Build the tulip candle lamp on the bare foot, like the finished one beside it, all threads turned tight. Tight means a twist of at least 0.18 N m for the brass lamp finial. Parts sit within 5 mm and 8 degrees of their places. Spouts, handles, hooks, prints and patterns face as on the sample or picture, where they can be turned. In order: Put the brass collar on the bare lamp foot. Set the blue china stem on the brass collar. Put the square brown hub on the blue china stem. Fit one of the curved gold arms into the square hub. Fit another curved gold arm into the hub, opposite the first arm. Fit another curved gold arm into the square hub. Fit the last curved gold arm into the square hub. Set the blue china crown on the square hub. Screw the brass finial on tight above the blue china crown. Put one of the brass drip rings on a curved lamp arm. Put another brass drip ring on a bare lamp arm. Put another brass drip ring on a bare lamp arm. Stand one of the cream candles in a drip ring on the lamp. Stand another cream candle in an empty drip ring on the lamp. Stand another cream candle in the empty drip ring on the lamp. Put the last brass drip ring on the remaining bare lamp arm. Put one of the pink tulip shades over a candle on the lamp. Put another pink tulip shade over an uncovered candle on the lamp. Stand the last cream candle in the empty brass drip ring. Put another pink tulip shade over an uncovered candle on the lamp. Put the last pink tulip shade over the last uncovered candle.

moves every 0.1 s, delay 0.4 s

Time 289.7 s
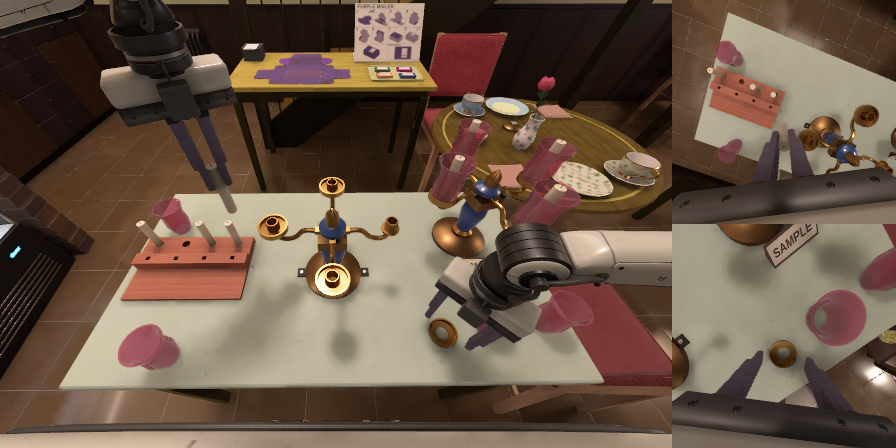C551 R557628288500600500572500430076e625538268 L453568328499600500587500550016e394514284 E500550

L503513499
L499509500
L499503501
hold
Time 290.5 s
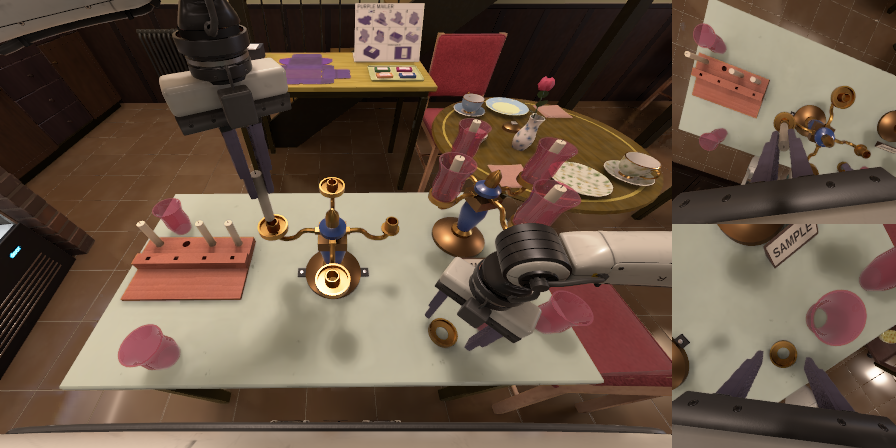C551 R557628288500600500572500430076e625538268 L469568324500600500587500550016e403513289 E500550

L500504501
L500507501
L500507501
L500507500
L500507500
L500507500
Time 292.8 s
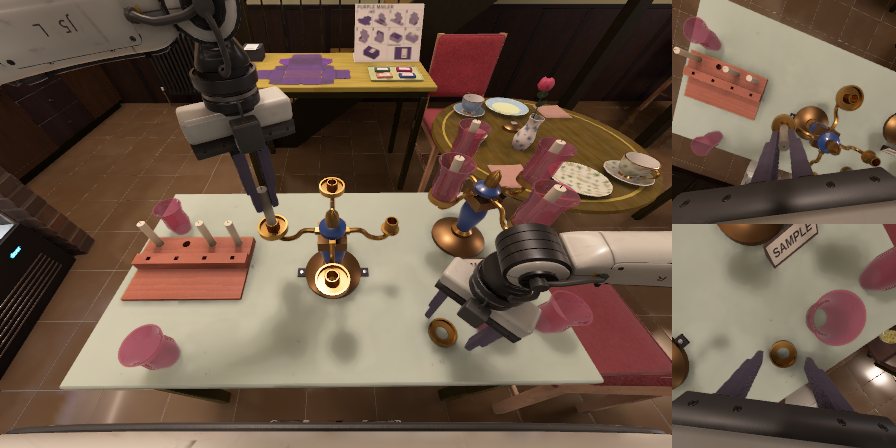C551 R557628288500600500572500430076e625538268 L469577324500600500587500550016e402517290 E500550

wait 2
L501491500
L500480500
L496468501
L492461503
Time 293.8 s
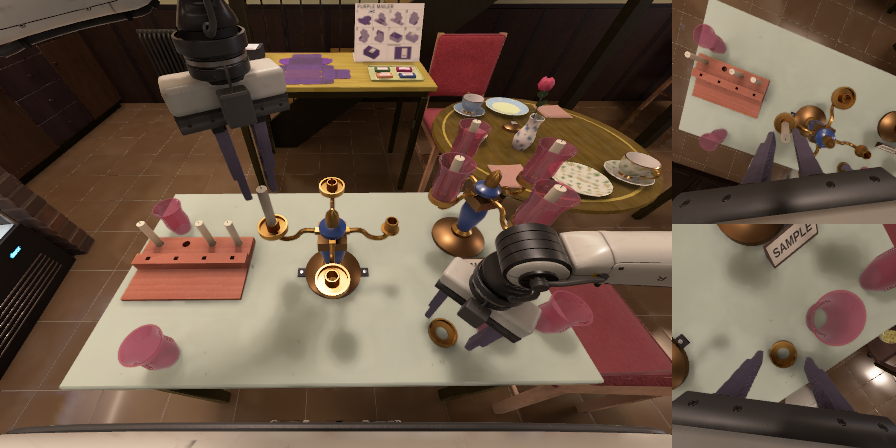C551 R557628288500600500572500430076e625538268 L468566325500600500587500550031e403513289 E500550

L461530514
L462535513
L464536513
L465537513e483515489
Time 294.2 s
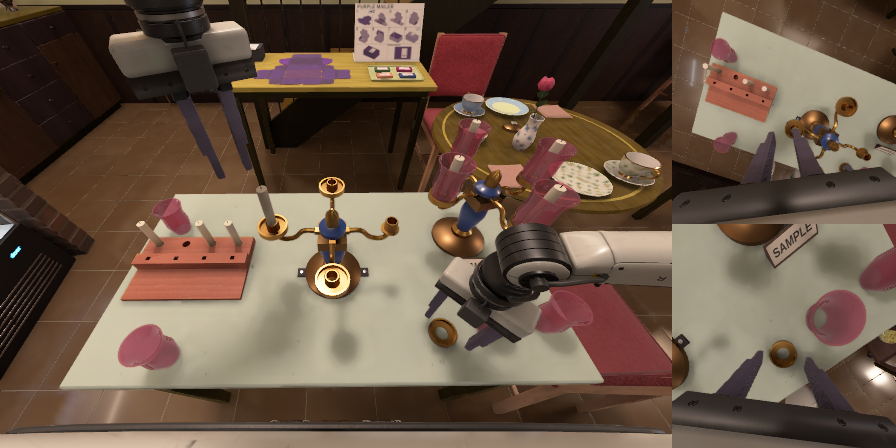C551 R557628288500600500572500430076e625538268 L457562329500600500587500550031e399511286 E500550

L466537513
L466538512
L465538512
L466537512
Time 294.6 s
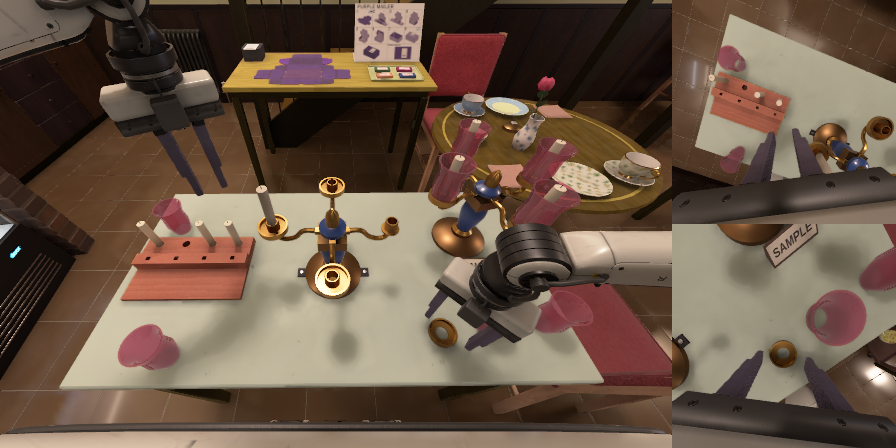C551 R557628288500600500572500430076e625538268 L441577334500600499587500550031e389520282 E500550

L471533511
L477528509
L486520506
L494514502
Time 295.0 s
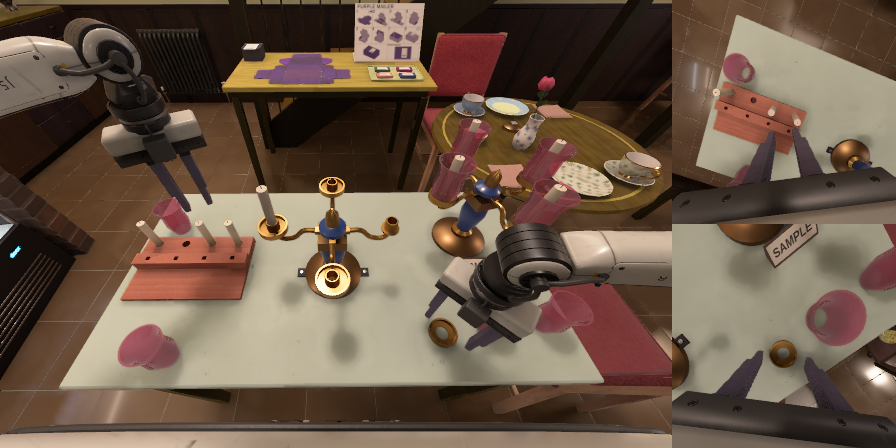C551 R557628288500600500572500430076e625538268 L426593340500600499587500550031e384527278 E500550

L499507500
L500503500
hold
hold
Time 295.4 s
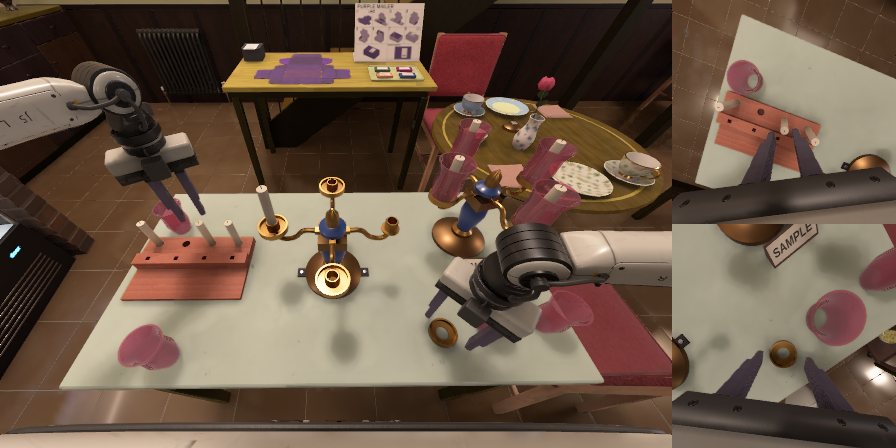C551 R557628288500600500572500430076e625538268 L417604343500600499587500550031e382532277 E500550

hold
L501509500
L502519500
L501527500
L500529500501499500500
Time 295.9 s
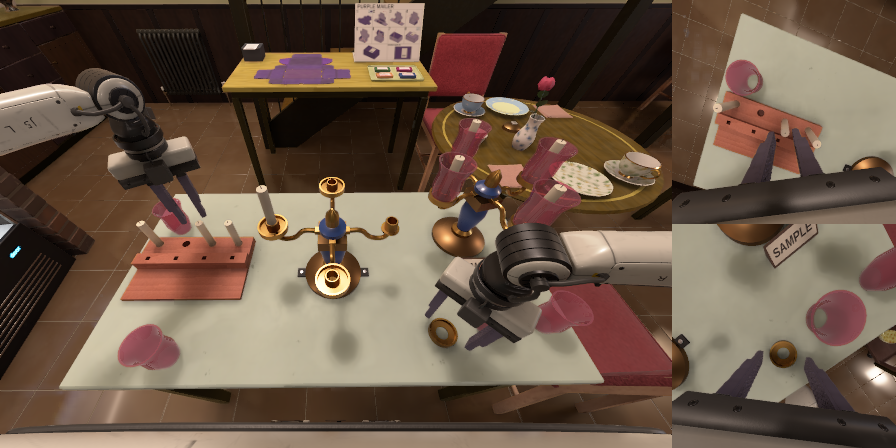C551 R557628288500600500572500430076e625538268 L417606343500600500587500550031e382533277 E500550

L500523500
L500515500
L500507500
hold
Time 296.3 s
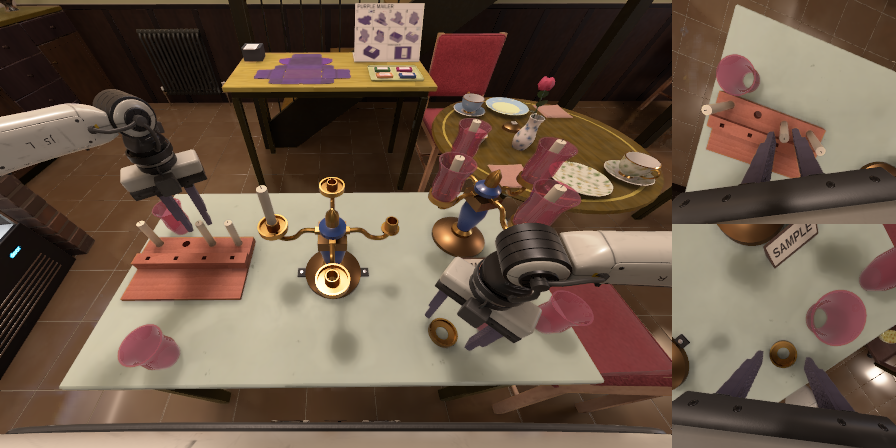C551 R557628288500600500572500430076e625538268 L417614343500600500586500550031e382536277 E500550

hold
L500500500500500500469
hold
hold
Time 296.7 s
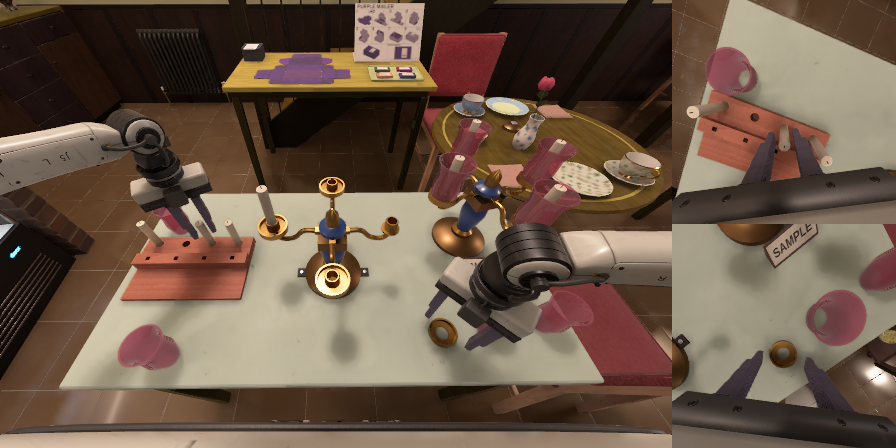C551 R557628288500600500572500430076e625538268 L417620343500600500586500551031e383538277 E500550

hold
hold
hold
hold
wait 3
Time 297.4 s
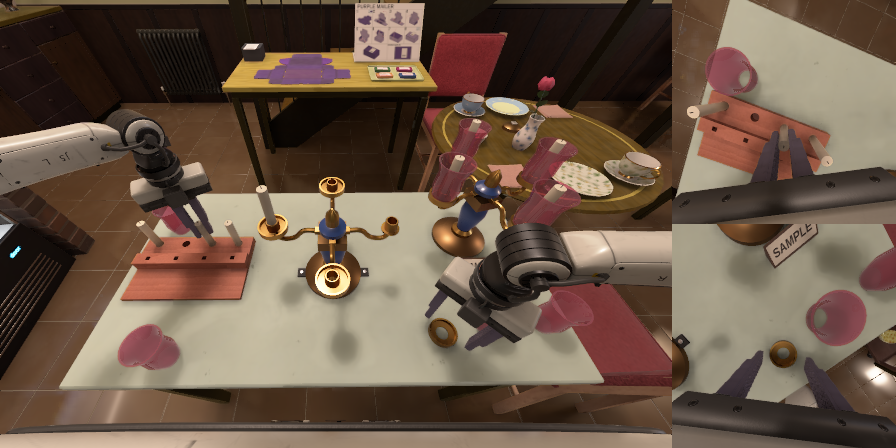C551 R557628288500600500572500430076e625538268 L417620343500600500586500551016e383538277 E500550

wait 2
L500491500
L501482500e499488500
L502471500e499485499
L505463500
L510456501
L516453502
L524454503
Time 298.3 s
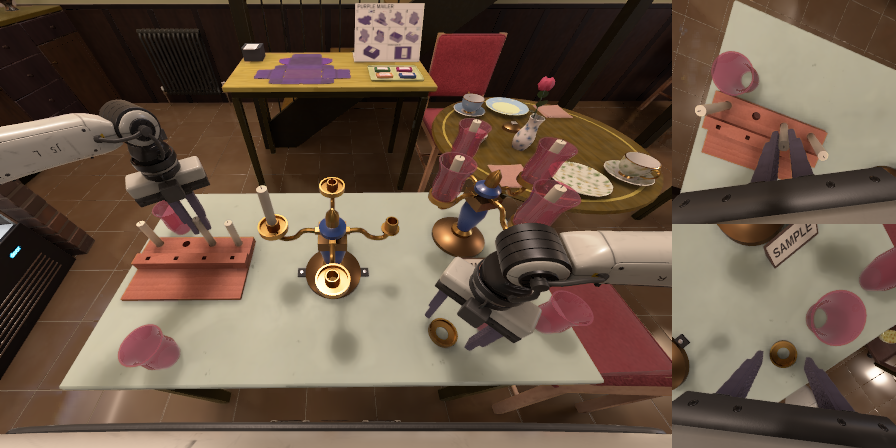C551 R557628288500600500572500430076e625538268 L418615343500600501586500551016e382536277 E500550

L531458504
L537465505
L543471506
L546476506
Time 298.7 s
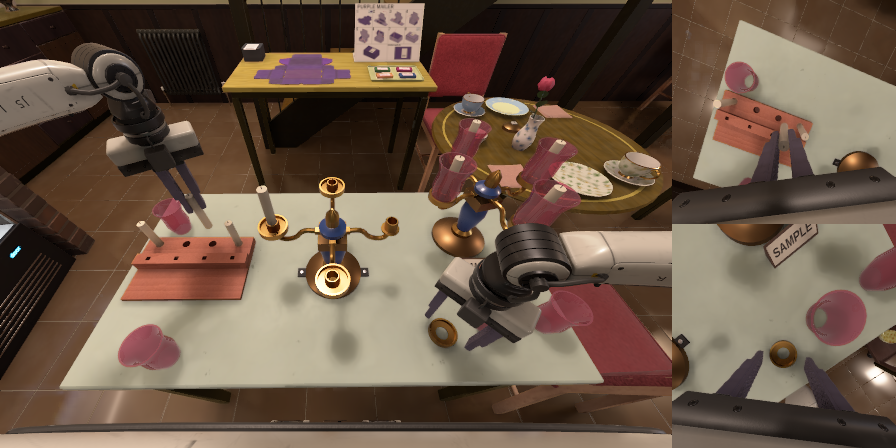C551 R557628288500600500572500430076e625538268 L422598343500600501586499551016e383530278 E500550

L548479506
L549481507
L550483506e539486517
L550485506
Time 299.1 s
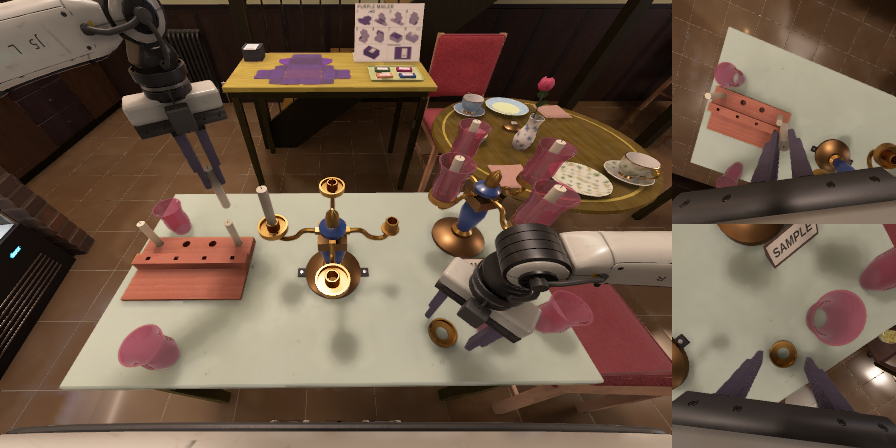C551 R557628288500600500572500430076e625538268 L440581346500600500586500551016e393523285 E500550

L550486507
L550486507
L550486507500500500500
L549486506
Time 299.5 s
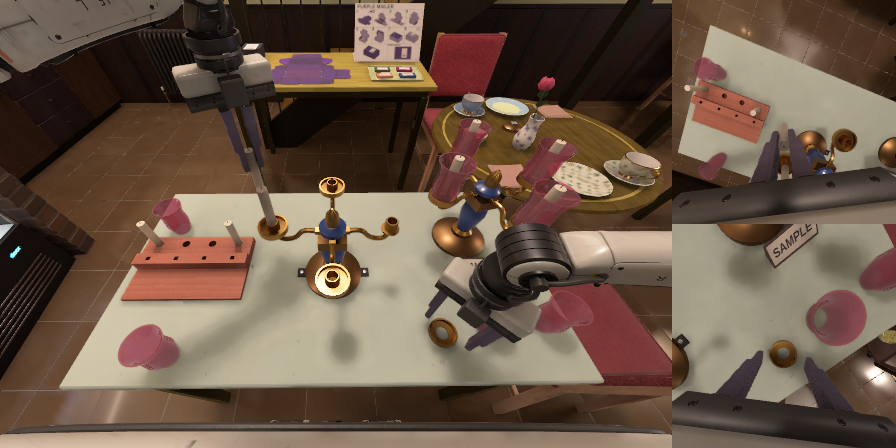C551 R557628288500600500572500430076e625538268 L462573348500600500586500551016e408517294 E500550

L546488506
L535495505
L523503504
L511509502
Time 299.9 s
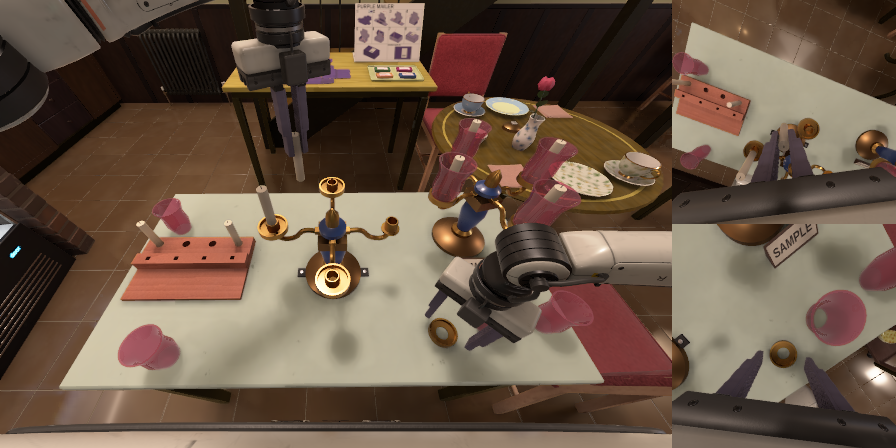C551 R557628288500600500572500430076e625538268 L483567351500600499586501551016e429514299 E500550

L504511501
L500508500
L499504500
hold
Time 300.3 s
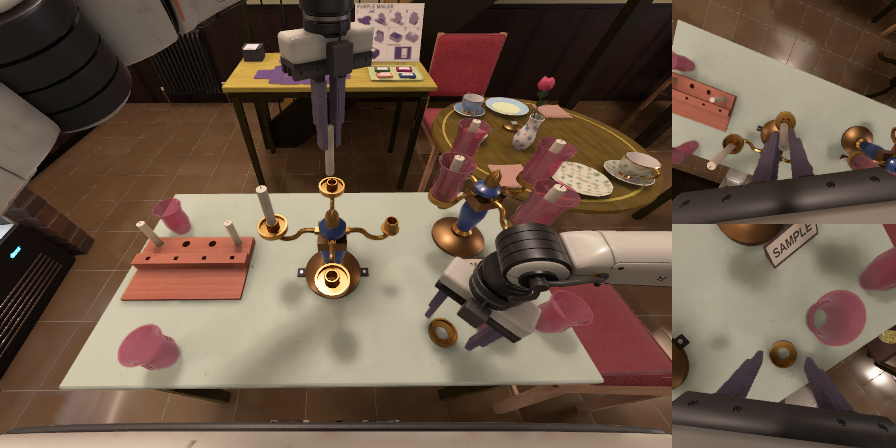C551 R557628288500600500572500430076e625538268 L497566353500600500586500551016e447513299 E500550

hold
hold
L500503500
L500506500
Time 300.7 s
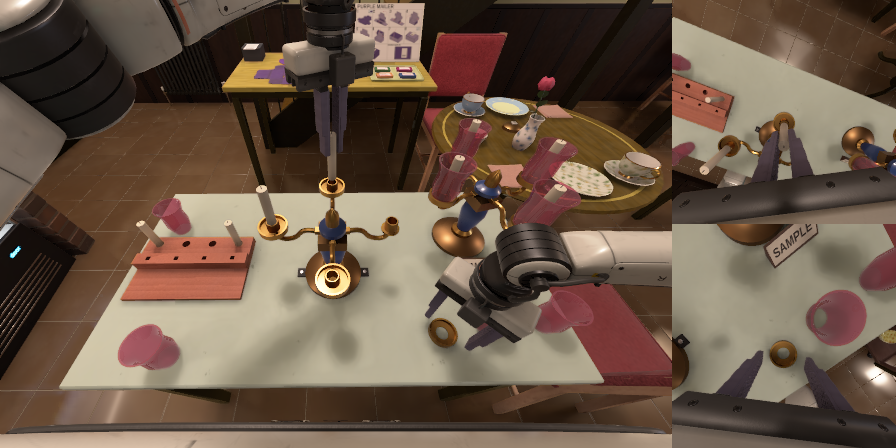C551 R557628288500600500572500430076e625538268 L497569353500600500586500551016e447515299 E500550

L500508500
L500508500
L500507500
L500507500
L500507500
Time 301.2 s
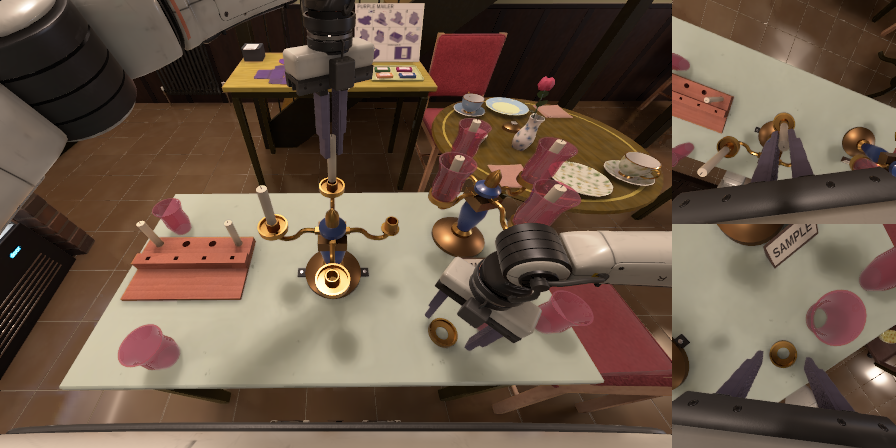C551 R557628288500600500572500430076e625538268 L497570353500600500586500551016e446515299 E500550

L500507500
hold
L500503500
hold
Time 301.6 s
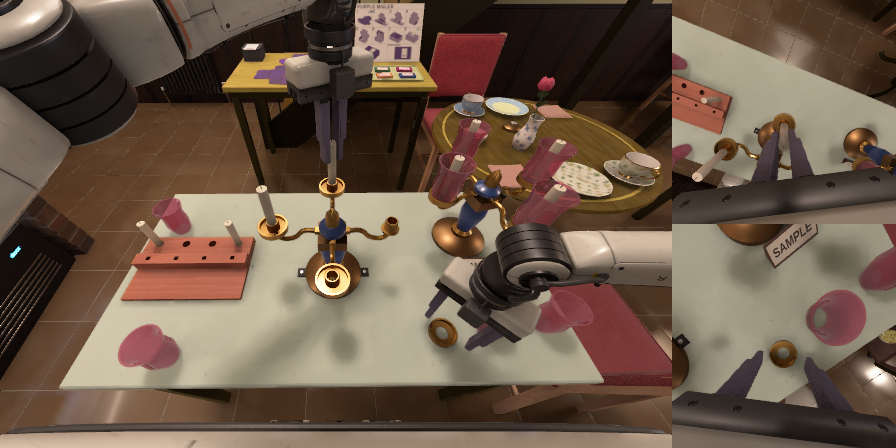C551 R557628288500600500572500430076e625538268 L497573353500600500586500551016e446517300 E500550

hold
L500505500
L500508500
L501509500
L501508500
L501506500
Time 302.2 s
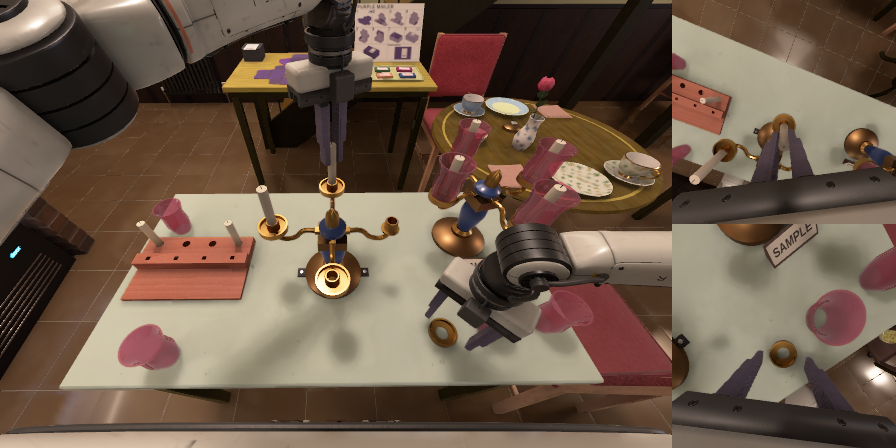C551 R557628288500600500572500430076e625538268 L497574353500600500586500551016e445517300 E500550

hold
hold
L500502500500500500515
L500500500
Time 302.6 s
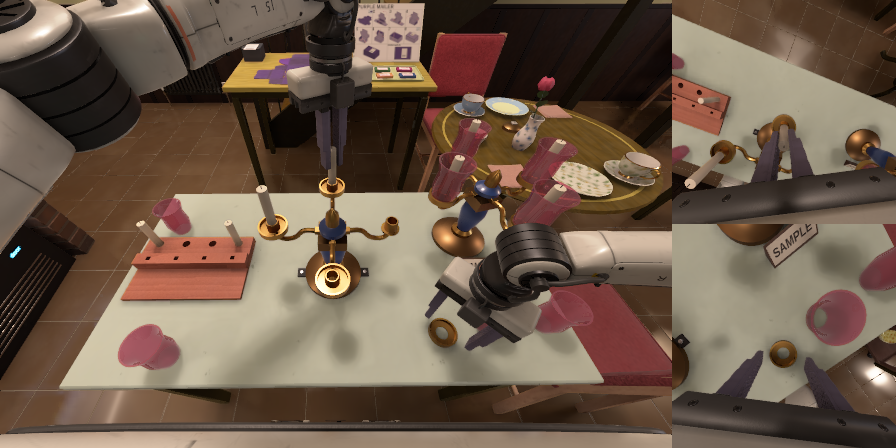C551 R557628288500600500572500430076e625538268 L497577353500600500586500551016e445518300 E500550

hold
L500500500
hold
hold
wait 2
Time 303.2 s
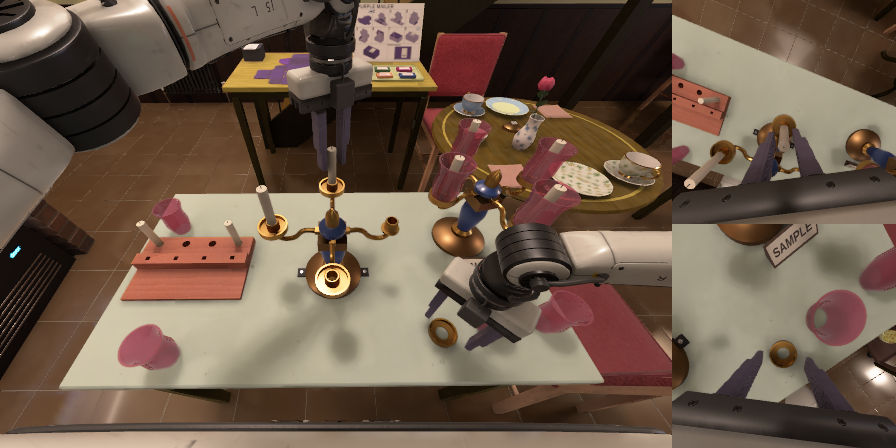C551 R557628288500600500572500430076e625538268 L497577353499600500586500551031e445518300 E500550

L500491500
L499481500
L497469499
L493461499
L485466498
L478479496
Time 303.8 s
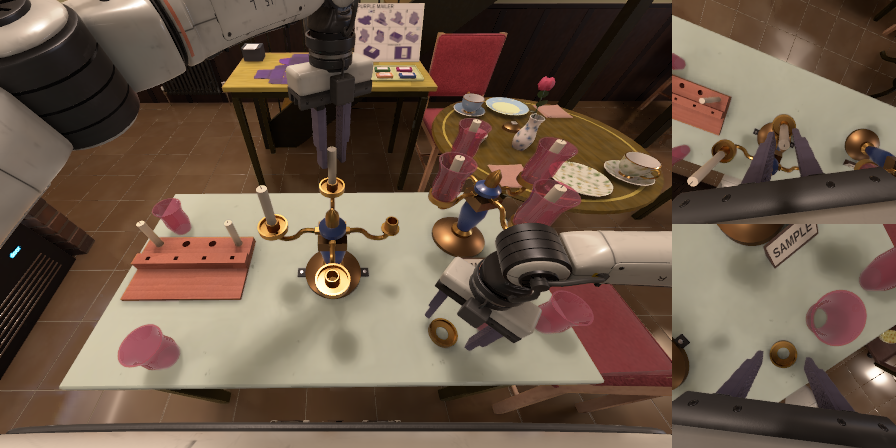C551 R557628288500600500572500430076e625538268 L497574353500600500586500551031e445518300 E500550

L468498495
L460513494
L458524493
L459529493
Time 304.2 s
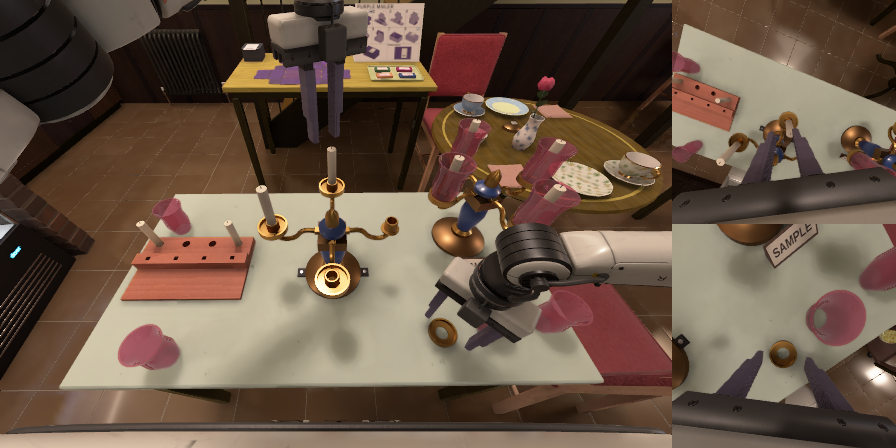C551 R557628288500600500572500430076e625538268 L493560353500600501586500551031e445511298 E500550

L461531493
L462532494
L462533494
L462534493
